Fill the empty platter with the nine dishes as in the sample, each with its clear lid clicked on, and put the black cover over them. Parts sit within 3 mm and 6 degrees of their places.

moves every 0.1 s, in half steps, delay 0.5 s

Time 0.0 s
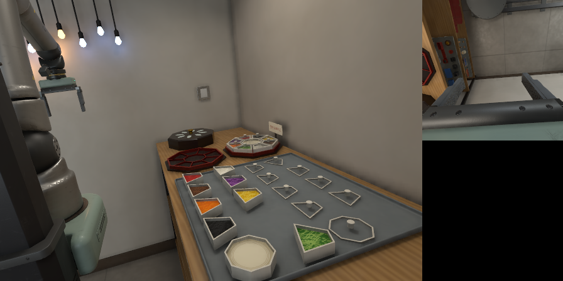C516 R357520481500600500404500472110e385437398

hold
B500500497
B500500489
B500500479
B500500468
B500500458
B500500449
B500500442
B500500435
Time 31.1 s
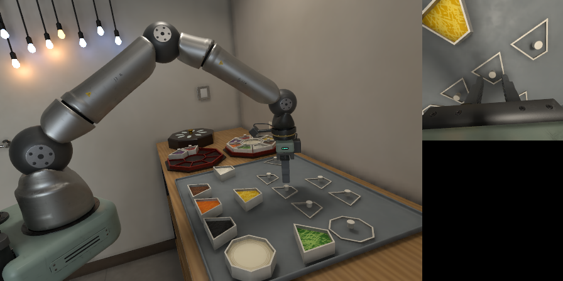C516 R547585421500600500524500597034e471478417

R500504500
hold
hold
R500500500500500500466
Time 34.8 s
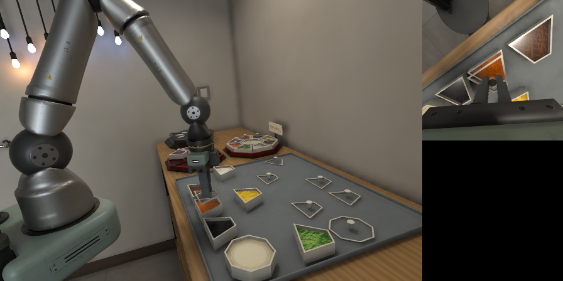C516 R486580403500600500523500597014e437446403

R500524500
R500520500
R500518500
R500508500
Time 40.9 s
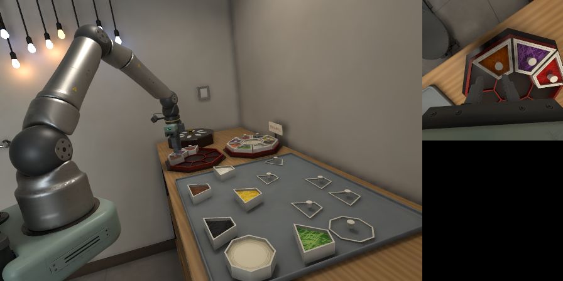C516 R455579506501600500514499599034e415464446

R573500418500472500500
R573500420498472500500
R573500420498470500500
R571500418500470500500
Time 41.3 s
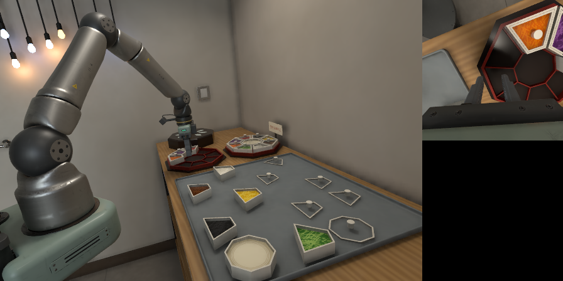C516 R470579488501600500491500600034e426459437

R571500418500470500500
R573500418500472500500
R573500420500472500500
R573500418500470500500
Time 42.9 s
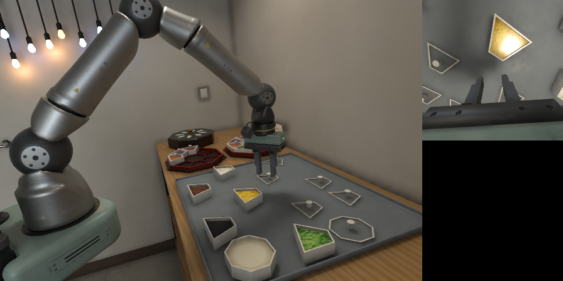C516 R536579415500600500415500553034e467465398

R518526480
R507514493500498500500
R502506498
hold
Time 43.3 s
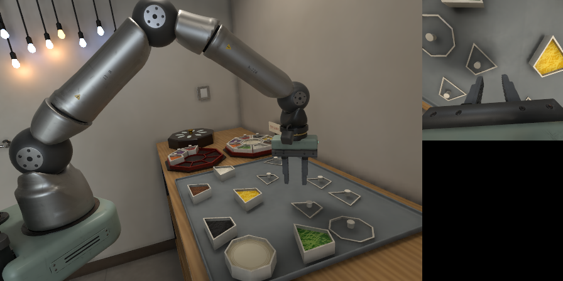C516 R549580400499600500407499537034e474472390

hold
R500514500500500498500
R500530500
R500536502
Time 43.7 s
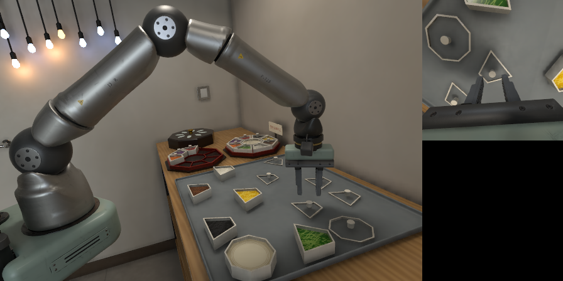C516 R554585395499600500405499530034e479477387

R500534502
R500524500
R500512500
hold
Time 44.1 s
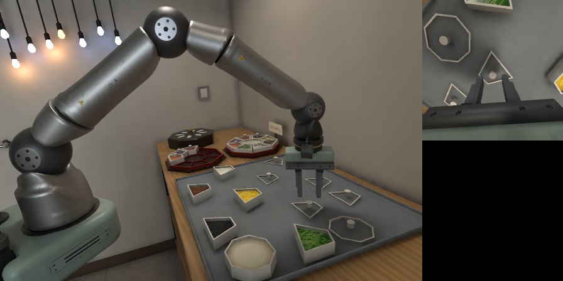C516 R554588395500600500405500530034e480478387

R500502500
R500500500500500500466
hold
hold
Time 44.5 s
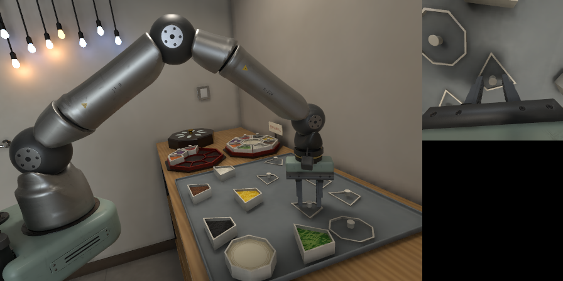C516 R554593395500600500405500530034e481481388

hold
R500498500
R500488500
R500476498
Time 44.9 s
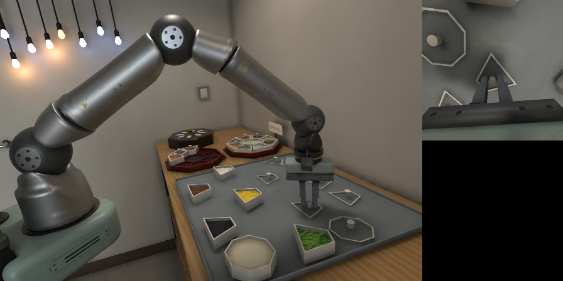C516 R554594395500600500405500530014e481481388

R493464497
R487456497
R467454490
R446458485
R426474478
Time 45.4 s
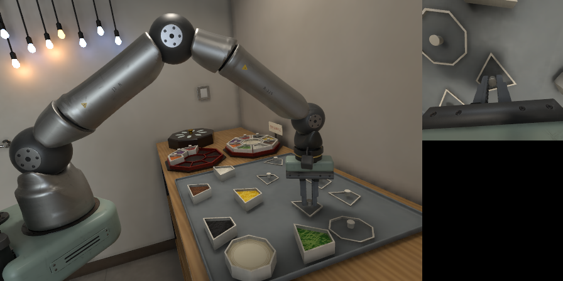C516 R554591395500600500405500530014e480480388

R413492475
R406500472
R405500473
R405500473
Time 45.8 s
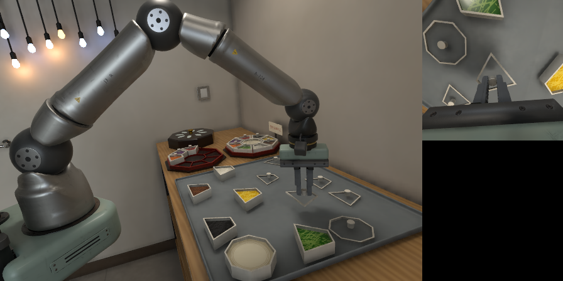C516 R549582393501600500405501530014e476473387

R407500474
R407500474
R411500473
R421498475
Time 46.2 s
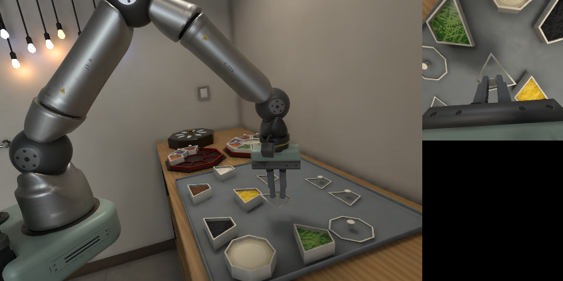C516 R527580387501600500405501530014e462458383

R433498481
R451500488
R467500490
R485500495
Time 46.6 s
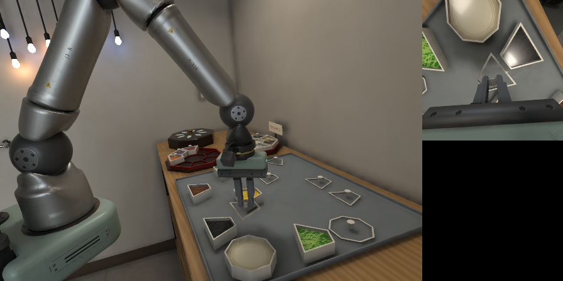C516 R506580381501600500405501530014e451450380

hold
hold
hold
hold
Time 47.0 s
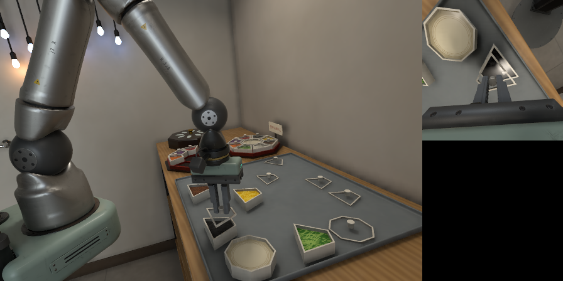C516 R495580378501600500405501530014e445446379

R500518500
R502534500502500502500
R502532500
R500524500
R498522502
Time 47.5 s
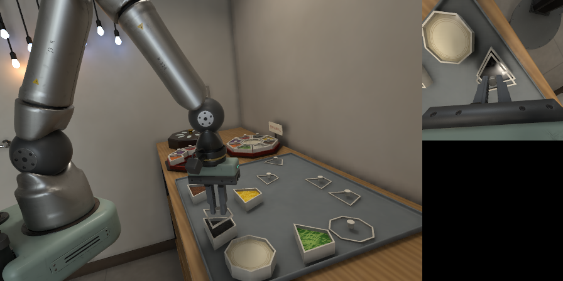C516 R494580377500600500405500530014e444446378

R500524500
R500522500
R500518500
R500508500
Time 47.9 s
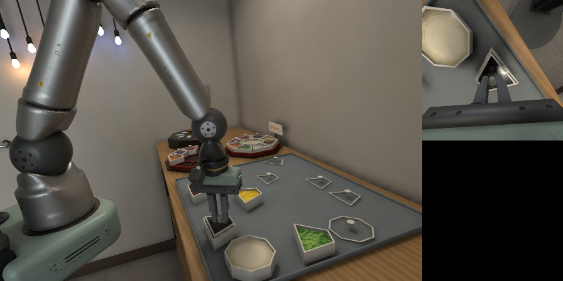C516 R494587377499600501405499530014e450449378

R500498500
R500484500
R500472500
R500480500
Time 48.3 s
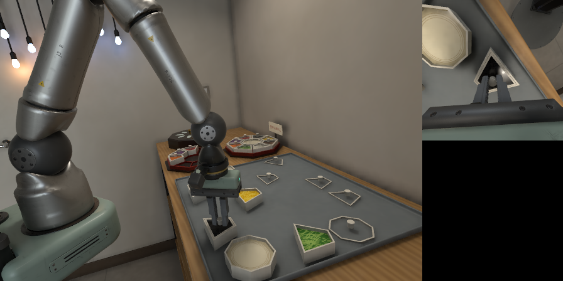C516 R494588377500600501405500530014e451450378

hold
R500498500
R500498500
hold
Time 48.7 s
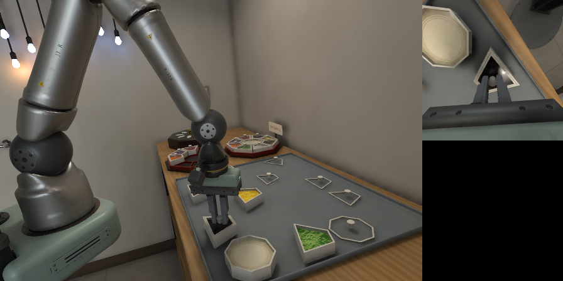C516 R494586377499600501405499530014e450449378

hold
R500488500
R500472500
R500458508500502500500
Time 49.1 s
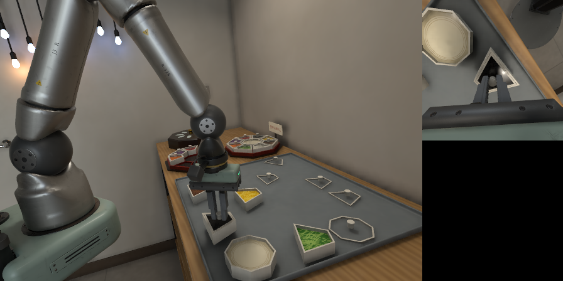C516 R494584377500600501405499530014e447448378

R498452519500508500500
R497460544500518500500
R495474573500530500500
R493486593500538500500
R489494604500544500500
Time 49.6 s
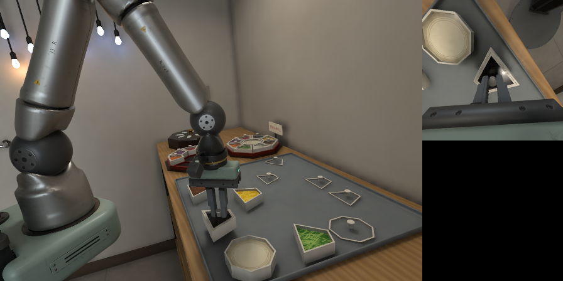C516 R494580377500600501405499531014e443445378

R490500608500546500500
R490502608500546500500
R490500608502546500500
R490498608502546500500
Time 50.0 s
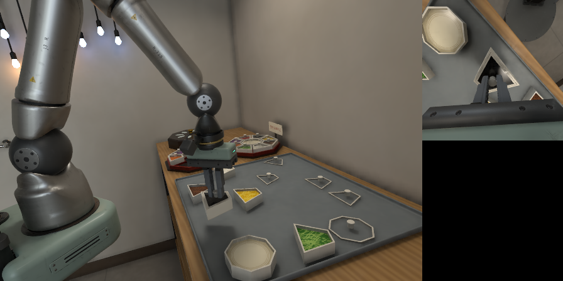C516 R493572387500600501410500543014e437443382

R489500606500546500500
R490500608500546500500
R492500610502546500500
R492500608502546500500
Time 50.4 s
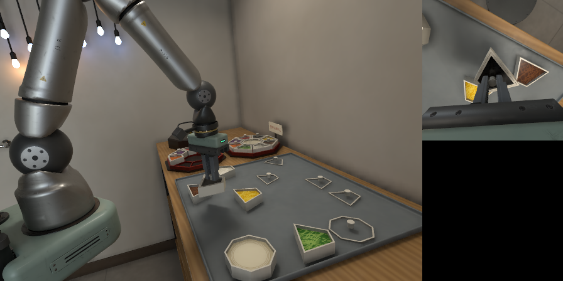C516 R491572410500600500430500571014e436443393

R490500608500546500500
R490500608500544500500
R490500608502544500500
R490500608502546500500
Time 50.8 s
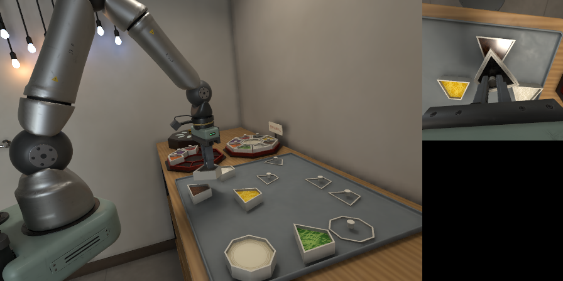C516 R488572438501600500463500593014e435447408

R490500608500546500500
R492500608500546498500
R492500608502546498500
R489500606502546500500
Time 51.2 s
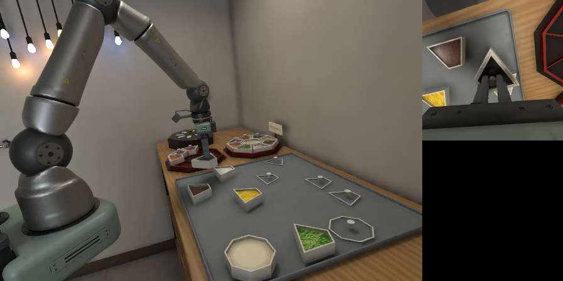C516 R486572462501600500497500600014e434452422

R489500606500546500500
R490500608500544500500
R490500608502544500500
R492500608502546500500
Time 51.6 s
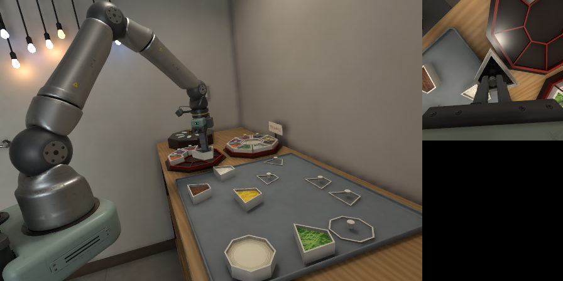C516 R484572483501600499528500596014e432459433

R491502604502544498500
R492504598500540498500
R492512579502532500500
R497528556502524500500
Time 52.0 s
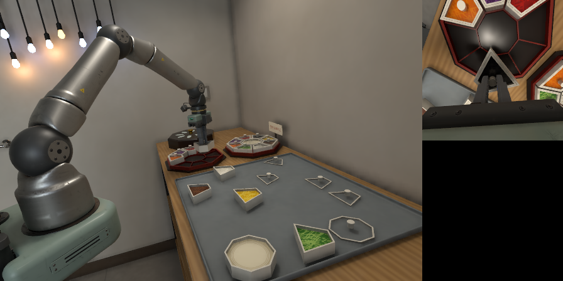C516 R481572510501600499563500578014e429474451

R498534531502514500500
R500536512
R500530502
R502526500
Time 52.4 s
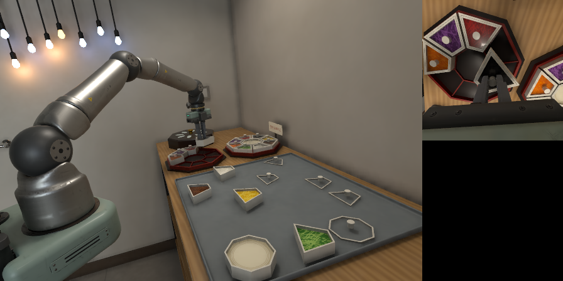C516 R479573533501600498584500554014e430493462

R500522500
R500520500
R500516500
R500514500
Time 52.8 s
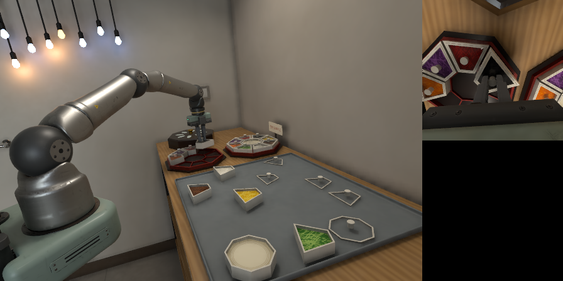C516 R478580538501600499589499546014e431501464

R500508500
hold
hold
R500502500500500500520
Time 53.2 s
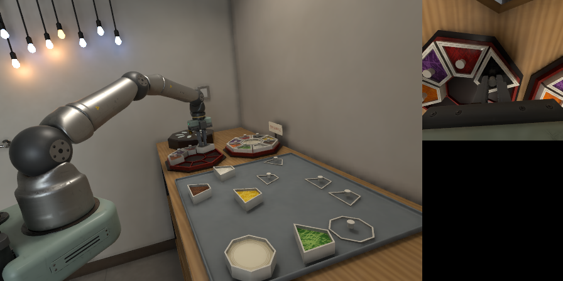C516 R478585538501600499589500546014e431503465

hold
R500500500
hold
R500496500
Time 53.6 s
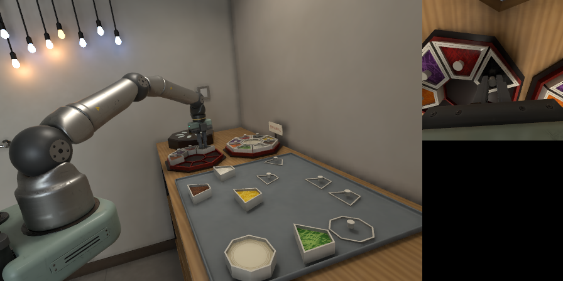C516 R478587538501600499589499546014e431504465

R500484500
R504472497
R515468485
R530472467498496500500
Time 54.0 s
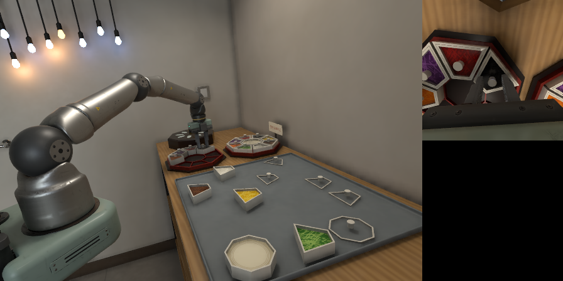C516 R478587538501600499589500546034e431504465

R544482448498492500500
R556494433500492498500
R568498425500490498500
R572498422498490498500
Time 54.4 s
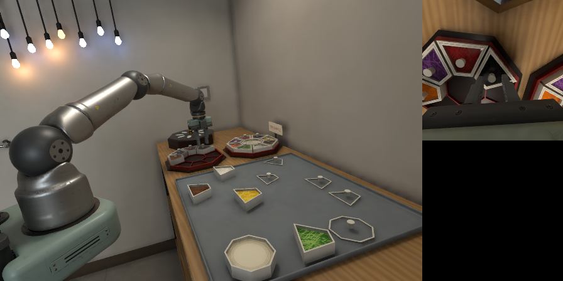C516 R480582537501600499589499546034e431500464

R573500420498490498500
R571500418500490498500
R573500418500490500500
R573500420498490500500
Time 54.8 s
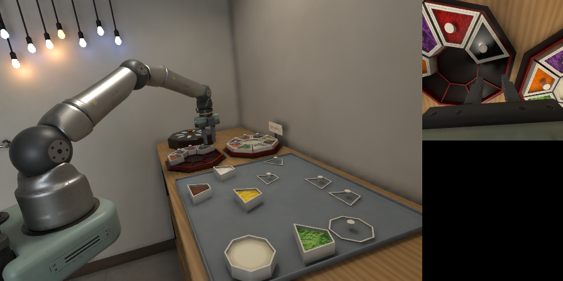C516 R492579523502600499585499552034e436491458

R573500420498490498500
R571500418498490498500
R571500418498490498500
R573500418498488498500
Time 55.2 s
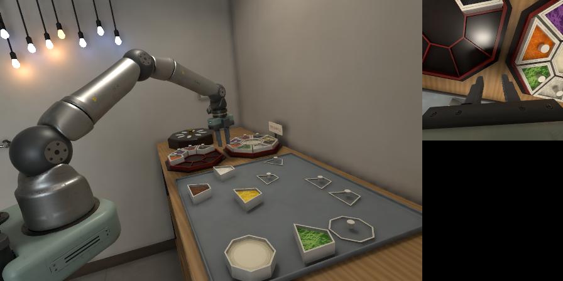C516 R508579505503600498581499559034e444486451

R573500420500488498500
R573500420500490498500
R571500420498490498500
R571500420498490500500
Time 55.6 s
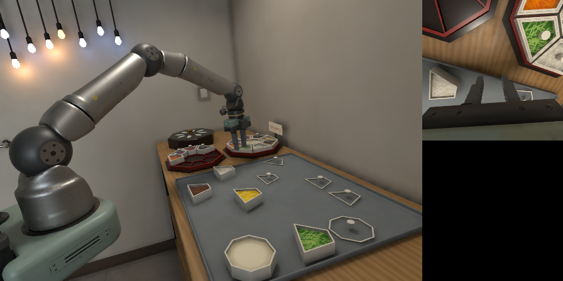C516 R525579487504600497576499565034e453484444

R573500418498490500500
R573500418498490498500
R571500420500490498500
R571500420500490498500
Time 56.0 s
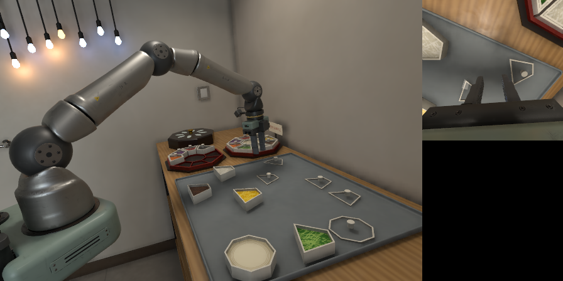C516 R541579469505600496570499571034e462485435

R573500420498490498500
R570504422498490498500
R561512430500492498500
R548520445500494498500
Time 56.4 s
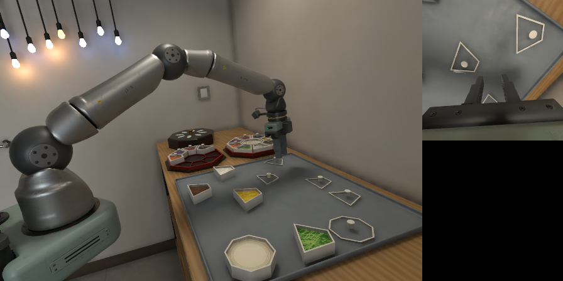C516 R557579451506600496564499577034e473490426

R530526467500496498500
R515524485500498500500
R505512495
hold
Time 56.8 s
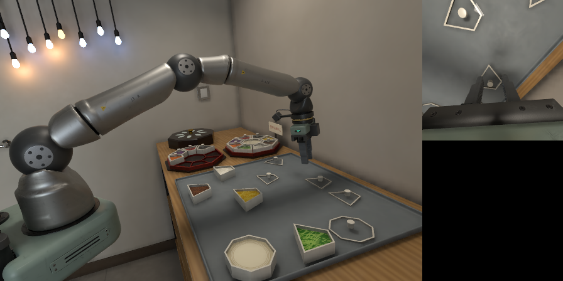C516 R572580434507600495559500581034e483500416

hold
R500500500
R500504500
R500518500498498500500
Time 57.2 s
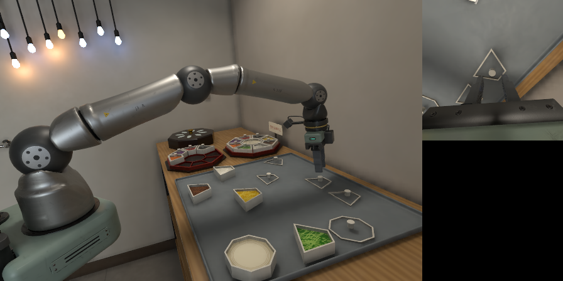C516 R577585429507600495557500582034e486507412

R500532500
R500536500
R500530500
R500520500
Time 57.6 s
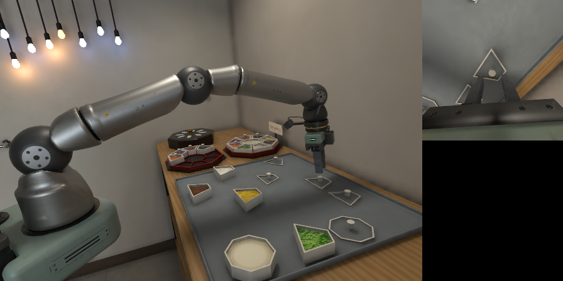C516 R577585429507600495557500582034e486507412

R500512500
hold
hold
R500500500500500500466
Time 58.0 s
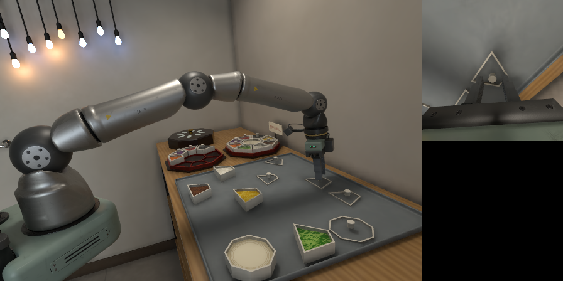C516 R577592429507600495556501583034e487511413

hold
hold
hold
R500496500
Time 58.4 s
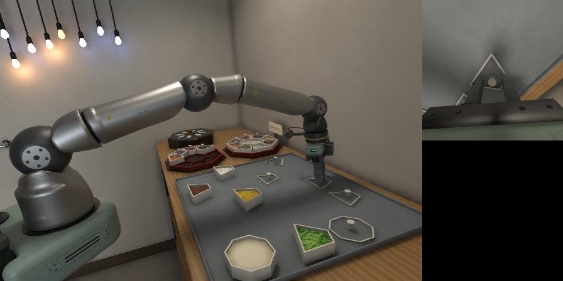C516 R577593429507600495556500583034e487511413

R500486500
R498474498
R493462497
R485452495
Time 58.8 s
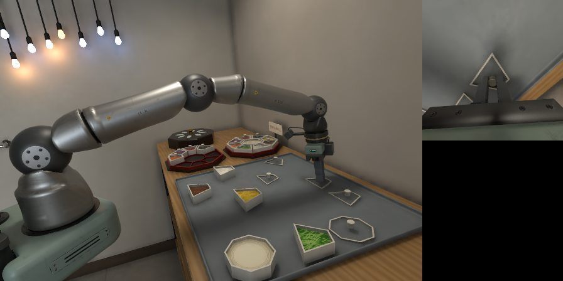C516 R577593429507600495556500583014e487511413

R463452491
R441462483
R422478477e446398513
R409494474
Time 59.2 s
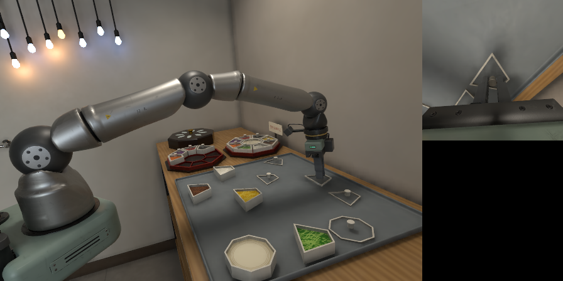C516 R576588429507600495556500583014e486507413

R405500473
R405500473
R405500473
R405500473
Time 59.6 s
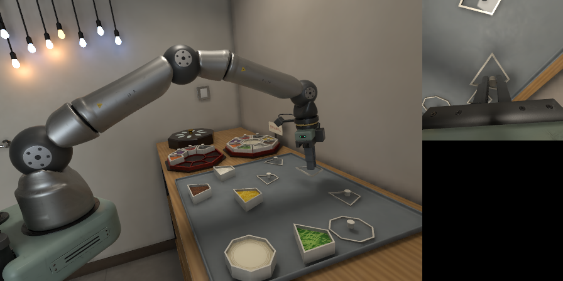C516 R564580425508600495556500583014e477487415

R409500474
R413500475
R422500477
R437500482
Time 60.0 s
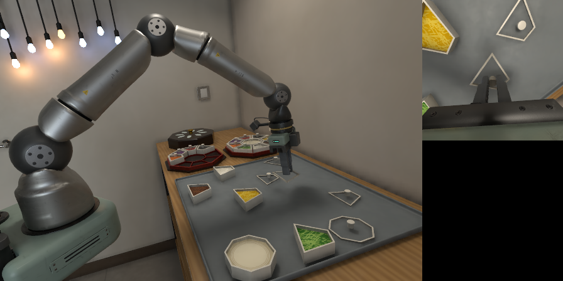C516 R546580420508600495556500583014e468473415

R455500489
R472500492500502500500
R487500495
hold
